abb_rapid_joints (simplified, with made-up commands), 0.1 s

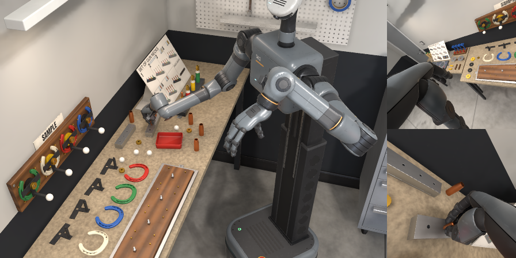R joints 5 26 -7 79 -13 -82 73, 481 -495 912, -21 -8 -98, 37 -93 0, 0, tips 16 39 123, 25 59 125, 6 51 122, -13 41 63. L joints 14 84 27 123 86 -97 34, 472 381 1430, 0 0 -100, -100 0 0, 96, tips 17 13 122, 29 -106 123, 6 -107 125, -18 -107 121. Torso joints 857. Base. Camera 1051 1258 2318, -33 -71 -63, -90 44 -3
T_ROB_R: MoveAbsJ [4.8,25.6,-7.0,79.1,-13.1,-82.0,72.6], v10, fine, tool0;
T_ROB_R: g_MoveTo 0.0;
T_ROB_R: Set_thumb [16.2,39.3,122.6];
T_ROB_R: Set_index [24.5,58.5,124.8];
T_ROB_R: Set_middle [5.6,51.1,122.2];
T_ROB_R: Set_ring [-13.2,40.6,62.6];
T_ROB_L: MoveAbsJ [13.7,84.4,27.3,122.9,85.8,-96.6,33.7], v10, fine, tool0;
T_ROB_L: g_MoveTo 96.0;
T_ROB_L: Set_thumb [16.9,12.7,121.9];
T_ROB_L: Set_index [29.1,-106.0,123.5];
T_ROB_L: Set_middle [5.6,-106.9,124.6];
T_ROB_L: Set_ring [-18.0,-107.0,121.0];
Set_torso [857.0];
Set_base [0.0,0.0,0.0];

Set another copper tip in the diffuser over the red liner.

T_ROB_R: MoveAbsJ [4.6,25.7,-6.6,80.3,-13.0,-82.9,72.1], v50, fine, tool0;
T_ROB_R: g_MoveTo 0.4;
T_ROB_R: Set_thumb [18.5,48.3,119.3];
T_ROB_R: Set_index [23.5,49.5,121.8];
T_ROB_R: Set_middle [5.6,49.9,121.6];
T_ROB_R: Set_ring [-13.2,40.6,59.6];
T_ROB_L: MoveAbsJ [13.6,84.4,27.4,123.0,85.7,-96.6,33.7], v10, fine, tool0;
